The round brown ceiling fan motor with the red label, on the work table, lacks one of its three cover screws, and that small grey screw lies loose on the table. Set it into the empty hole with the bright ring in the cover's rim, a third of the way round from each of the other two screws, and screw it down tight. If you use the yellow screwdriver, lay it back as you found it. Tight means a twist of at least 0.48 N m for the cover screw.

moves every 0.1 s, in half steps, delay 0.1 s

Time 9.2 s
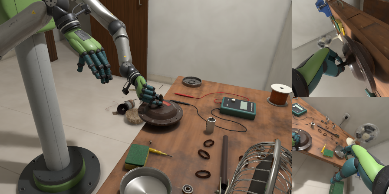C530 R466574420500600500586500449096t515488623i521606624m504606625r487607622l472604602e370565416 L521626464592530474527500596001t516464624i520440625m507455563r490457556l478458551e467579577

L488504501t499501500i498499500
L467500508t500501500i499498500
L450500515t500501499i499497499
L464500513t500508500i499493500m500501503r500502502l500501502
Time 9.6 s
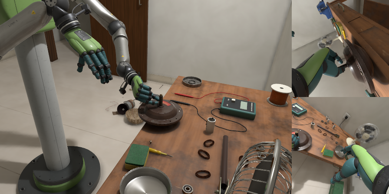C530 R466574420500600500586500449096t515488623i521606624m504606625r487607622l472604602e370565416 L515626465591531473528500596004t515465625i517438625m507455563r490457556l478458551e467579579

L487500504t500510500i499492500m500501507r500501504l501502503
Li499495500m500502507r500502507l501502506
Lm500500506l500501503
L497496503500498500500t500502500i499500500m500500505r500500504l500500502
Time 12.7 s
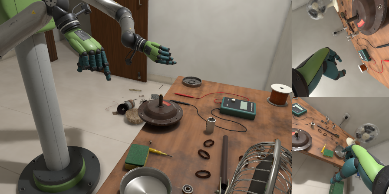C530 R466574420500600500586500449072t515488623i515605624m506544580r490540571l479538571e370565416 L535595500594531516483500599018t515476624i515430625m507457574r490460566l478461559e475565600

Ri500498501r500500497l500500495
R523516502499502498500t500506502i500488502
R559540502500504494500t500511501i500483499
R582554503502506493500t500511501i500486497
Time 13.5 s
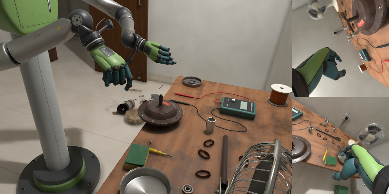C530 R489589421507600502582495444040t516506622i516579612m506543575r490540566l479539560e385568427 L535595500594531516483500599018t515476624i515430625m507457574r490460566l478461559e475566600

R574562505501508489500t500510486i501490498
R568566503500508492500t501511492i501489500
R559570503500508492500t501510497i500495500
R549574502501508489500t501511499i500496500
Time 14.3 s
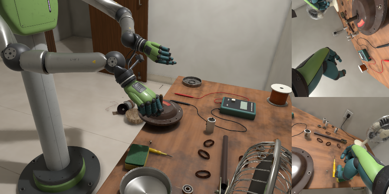C530 R512617422520598503575487435014t517525606i518564607m506543574r490540566l478539559e398571443 L535595500594531516483500599018t515476624i515430625m507457574r490460566l478461559e475565600

R500570500501508489500
R498564501500506492500t500501499i501498499
R498562501500504494500t500507497i501492496m500500498r500500497l501500499
R500554500t500502500i500501500m500500501r500500499l501500501
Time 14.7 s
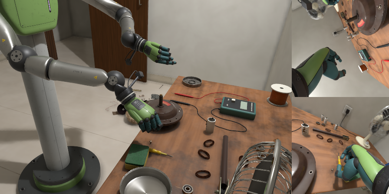C530 R513632422526596502570482431012t518527606i518565608m506544574r490540567l478539559e399574448 L535595500594531516483500599018t515476624i515430625m507457574r490460566l478461559e475565600

R501550502i499503501m500500501
R500534500r500500501
R500514500
R500502500
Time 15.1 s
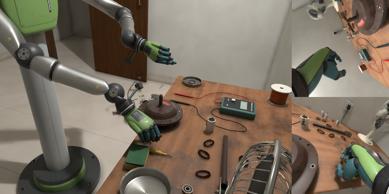C530 R513642422528596502569481430009t517530606i518565608m506544574r490540566l479539560e403573453 L535595500594531516483500599018t515476624i515430625m507457574r490460566l478461559e475565600

hold
hold
R499512502500502500500e506492500
R500528506e520482511
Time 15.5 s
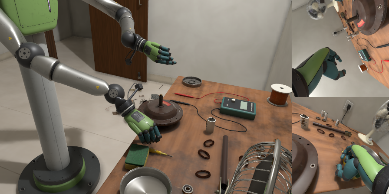C530 R513643422528596502569481430010t517530606i517565608m506544574r490540566l479539560e403573453 L535595500594531516483500599018t515476624i515430625m507457574r490460566l478461559e475565600

R500526506
hold
R500502500
hold
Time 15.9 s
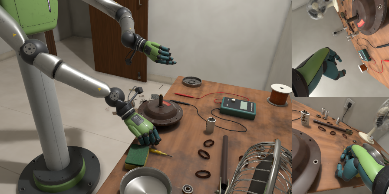C530 R513647423528596502569481430010t517530606i517565608m506544575r490540566l479539560e406571455 L535595500594531516483500599018t515476624i515430625m507457574r490460566l478461559e475565600

hold
hold
R500502500
R500504500
R500504500
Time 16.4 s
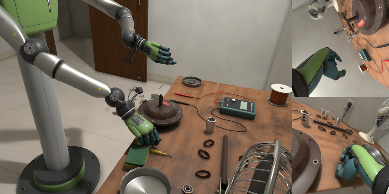C530 R513647423528596502569481430010t517530606i517565608m506544575r490540566l479539560e407570456 L535595500594531516483500599018t515476624i515430625m507457574r490460566l478461559e475565600

R500506500l500499500
R500508500
R500508500
R500500500l500500499
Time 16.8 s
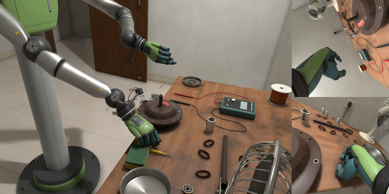C530 R513648423528596502569481430010t517530606i517565608m506544575r490540566l479539560e409569457 L535595500594531516483500599018t515476624i515430625m507457574r490460566l478461559e475565600

hold
hold
Rr499500501
hold
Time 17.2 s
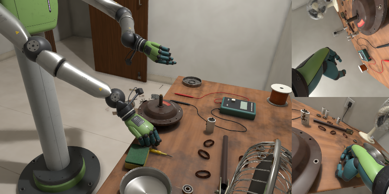C530 R513648423528596502569481430010t517529606i517565608m506544575r490540566l479539559e409569457 L535595500594531516483500599018t515476624i515430625m507457574r490460566l478461559e475565600

hold
R498500499
R498498499502498501500
R498498499505498503500l500501500
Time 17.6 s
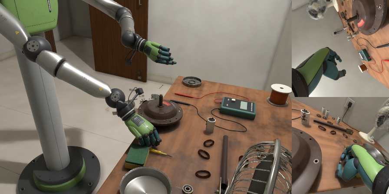C530 R513648423528596501569481430010t517529606i517565608m506544575r489540566l479539559e408569457 L535595500594531516483500599018t515476624i515430625m507457574r490460566l478461559e475565600

R498498501r501500500l500501501
hold
hold
R499500498r500500499l501500500
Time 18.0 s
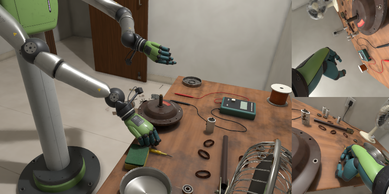C530 R512648423527596504570483430010t517529606i517565608m506544575r490540567l478540560e407570455 L535595500594531516483500599018t515476624i515430625m507457574r490460566l478461559e475565600

hold
Rl501499500
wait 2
R502500499
Rt500505500i501495500
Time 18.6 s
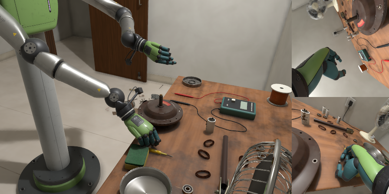C530 R512648422527596504570483430010t517529606i517565608m506544575r490540566l479539560e407570455 L535595500594531516483500599018t515476624i515430625m507457574r490460566l478461559e475565600

Rl499500500
Ri501495500
Ri500495500
Rt500501500i500495500
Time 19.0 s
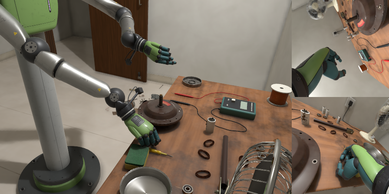C530 R513648422527596504569483430003t517534606i519560608m506544574r490540566l478539560e407569456 L535595500594531516483500599018t515476624i515430625m507457574r490460566l478461559e475565600

Rt500501500i500495500
Rt500502500i501495500
Rt500501500i500499500
Rt500501499i500497499m500500499l501500499
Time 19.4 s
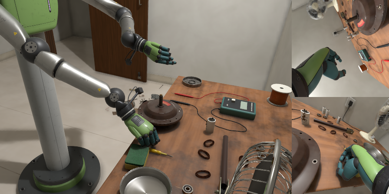C530 R513648422527596504569483430000t517535607i519556608m506544574r490540566l478539560e407569456 L535595500594531516483500599018t515476624i515430625m507457574r490460566l478461559e475565600

Rt501503498i501496498m500500497r500500497l501500497
hold
Rt501504498i501496498m500500497r500500497l501500497
Ri500496498m500500497r500500497l501500497
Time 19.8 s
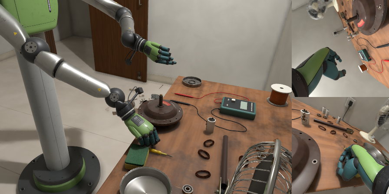C530 R513648422527596504569483430000t518536606i519555608m506544572r490540563l479539557e407569456 L535595500594531516483500599018t515476624i515430625m507457574r490460566l478461559e475565600

Rm500500497
Rm500500497r500500497l500500498
Rm500500497r500501498l500501498
hold
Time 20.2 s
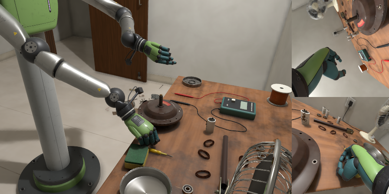C530 R513647422527596504570483430000t518536605i519554608m506544568r490540560l479539555e407569456 L535595500594531516483500599018t515476624i515430625m507457574r490460566l478461559e475565600

Rt500503499m500500497r499501499
R499496498
R499490498m500501498r500501499l500501499e488502481
R500484500e486502475
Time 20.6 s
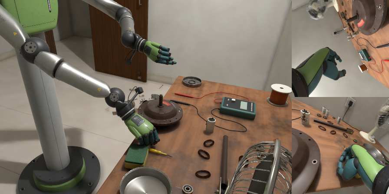C530 R513647422527596504570484430000t518537606i519554608m506544565r490541559l479540553e407570455 L535595500594531516483500599018t515476624i515430625m507457574r490460566l478461559e475565600

R501480502e485502477
R500478500t500503499i501496498r499501499
R500472500
R500478500
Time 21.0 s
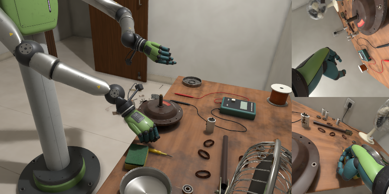C530 R512643422527596504569484430000t518537606i519554608m506545564r490542558l479541552e403570450 L535595500594531516483500599018t515476624i515430625m507457574r490460566l478461559e475565600

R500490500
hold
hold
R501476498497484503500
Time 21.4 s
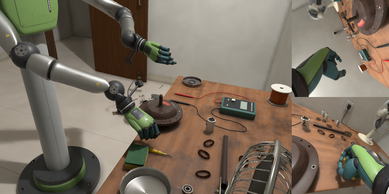C530 R512640422527596504570484430000t517537606i519553608m506545564r490542557l478541552e402571448 L535595500594531516483500599018t515476624i515430625m507457574r490460566l478461559e475565600

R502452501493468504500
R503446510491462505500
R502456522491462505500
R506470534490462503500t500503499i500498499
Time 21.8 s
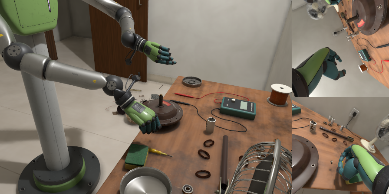C530 R513631424523597504584482448000t518538605i520551607m506545564r490542557l478541552e398569440 L535595500594531516483500599018t515476624i515430625m507457574r490460566l478461559e475565600

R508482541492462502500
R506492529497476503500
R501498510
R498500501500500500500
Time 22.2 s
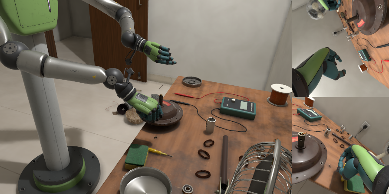C530 R514628430520598504593482468000t517539605i519551607m506545564r490542557l478541552e398567438 L535595500594531516483500599018t515476624i515430625m507457574r490460566l478461559e475565600

hold
Rt500501500i500499500m500500502r500500501l500500501
Rt500500501i500500501m500499502
Rt501495507i499507509m500500505r500499502
Rt499481516i497524518m499500527r500495518l502495506
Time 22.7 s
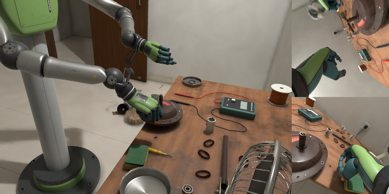C530 R514628430520598504593482468000t517539606i519551607m506544565r490542558l478541553e398568438 L535595500594531516483500599018t515476624i515430625m507457574r490460566l478461559e475565600

Rt501465518i499542517m498527553r499509548l503497531
Rt497460511i501540508m497553553r497545560l499522552
Rt500471502i502526499m499553530r497567543l491561543
Rt498484498i503512498m500532507r499555515l491561519
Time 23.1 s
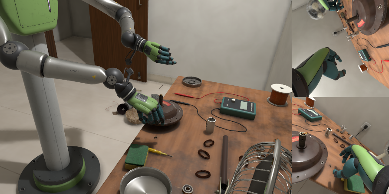C530 R514628430520598504593482468058t517506625i517592627m504567618r489550607l480538586e398568438 L535595500594531516483500599018t515476624i515430625m507457574r490460566l478461559e475565600

Rt499492498i503507498m500517499l495541497
Rm500511500r500509498l499516494
Rm500507500r500504499l500507496
R494516514498504509500
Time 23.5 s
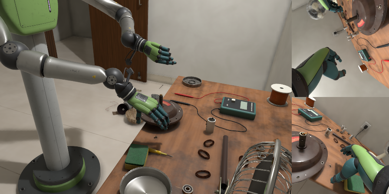C530 R514628431520598504593482468096t515489623i521605624m504604625r488605622l471601604e398568438 L535595500594531516483500599018t515476624i515430625m507457574r490460566l478461559e475565600

R486534531495510520500t500499500
R487546535493512527500
R491548526493512527500
R496544516494510523500
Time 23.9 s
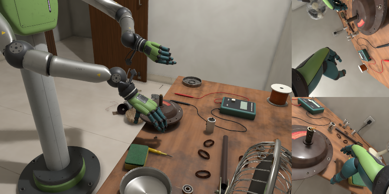C530 R511636436505600500592495462096t515487623i521605624m504606625r487607622l472601604e404567446 L535595500594531516483500599018t515476624i515430625m507457574r490460566l478461559e475566600

R500538508495508518500
R501522502
R500508500
hold
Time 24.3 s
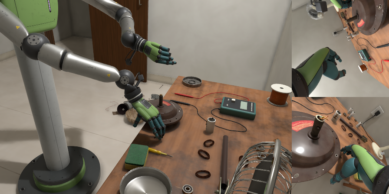C530 R510642438495600497590503458096t515488623i521605624m504606625r487607622l472601604e410565454 L535595500594531516483500599018t515476624i515430625m507457574r490460566l478461559e475566600

hold
hold
R498502501
R494504502e497498488
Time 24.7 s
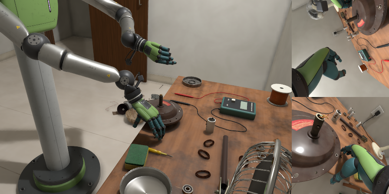C530 R510642437495600497590503458096t515488623i521605624m504606625r487607622l472601604e410565454 L535595500594531516483500599018t515476624i515430625m507457574r490460566l478461559e475565600

R491506505
R493506504
R497506503501500502500
R498506501e507492502
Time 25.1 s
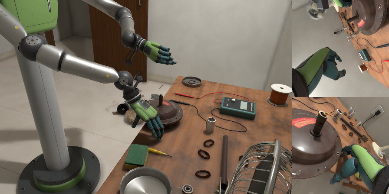C530 R509643438495600497590503458096t515488623i521605624m504606625r487607622l472601604e408565452 L535595500594531516483500599018t515476624i515430625m507457574r490460566l478461559e475565600

R500506500e506492500
R499506498e504494501
R500500500
hold
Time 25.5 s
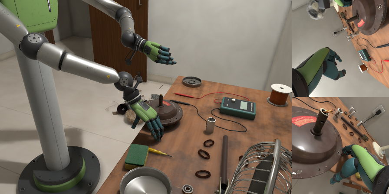C530 R509644438495600497591503458096t515488623i521605624m504606625r487607622l472601604e410564452 L535595500594531516483500599018t515476624i515430625m507457574r490460566l478461559e475565600

hold
hold
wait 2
R496500501
R492500500
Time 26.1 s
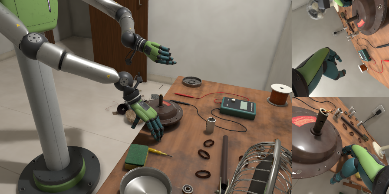C530 R509644438494600497590504458096t515488623i521605624m504606625r487607622l472601604e409564451 L535595500594531516483500599018t515476624i515430625m507457574r490460566l478461559e475565600

R488500501
R487500504
R486500502
R486500502
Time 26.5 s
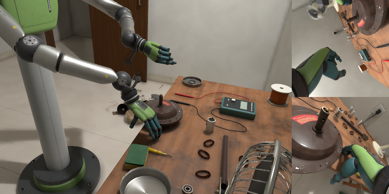C530 R506644439494600497590504457096t515488623i521605624m504606625r487607622l472601604e406565448 L535595500594531516483500599018t515476624i515430625m507457574r490460566l478461559e475565600

R484500503
R484500503
R486500502
R487500504500500500500
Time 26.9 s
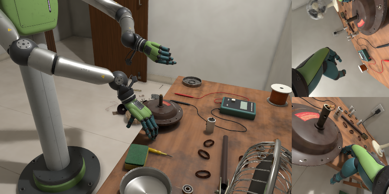C530 R503644439494600497590504458096t515488623i521606624m504606625r487607622l472601604e403567444 L535595500594531516483500599018t515476624i515430625m507457574r490460566l478461559e475565600

R486500502
R486500502
R486500502
R486500502
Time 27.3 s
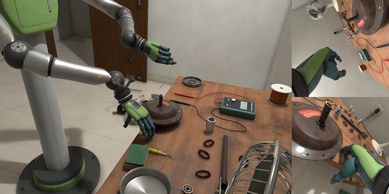C530 R500644440494600497590504458096t515488623i521606624m504606625r487607622l472601604e399568441 L535595500594531516483500599018t515476624i515430625m507457574r490460566l478461559e475565600

R488500503
R492500500
hold
hold
